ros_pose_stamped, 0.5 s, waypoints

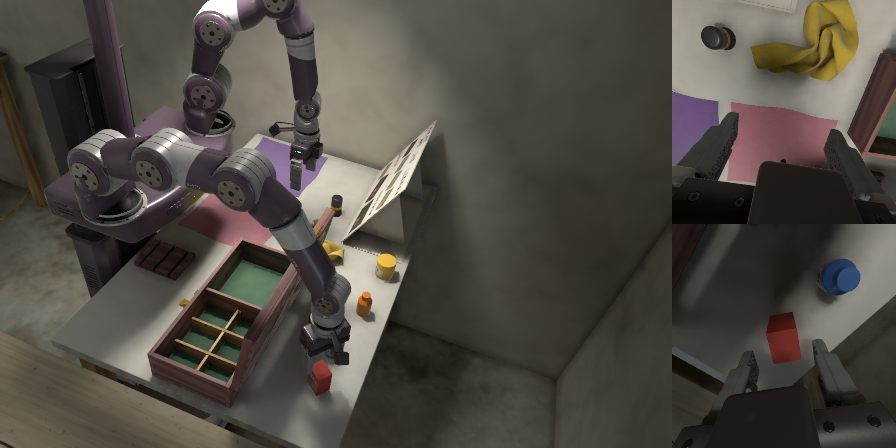R 558 -198 100, 1 0 -100, 62 78 1, 60. L 303 269 211, 1 0 -100, -1 -100 0, 94. Base. Camera 718 -823 1060, -20 73 -66, 93 35 11
right_pose: {position: {x: 0.5576, y: -0.1984, z: 0.0999}, orientation: {x: 0.330, y: 0.944, z: 0.002, w: 0.003}}
right_gripper: {position: 0.0601}
left_pose: {position: {x: 0.3028, y: 0.2694, z: 0.2107}, orientation: {x: -1.000, y: 0.005, z: -0.004, w: 0.000}}
left_gripper: {position: 0.0940}
base: {forward: 0.0000, left: 0.0000, turn_left: 0.000}

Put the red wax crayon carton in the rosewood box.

right_pose: {position: {x: 0.5593, y: -0.1987, z: 0.0461}, orientation: {x: 0.330, y: 0.944, z: 0.002, w: 0.003}}
left_pose: {position: {x: 0.3028, y: 0.2693, z: 0.2107}, orientation: {x: -1.000, y: 0.005, z: -0.004, w: 0.000}}
base: {forward: 0.0001, left: 0.0001, turn_left: 0.000}
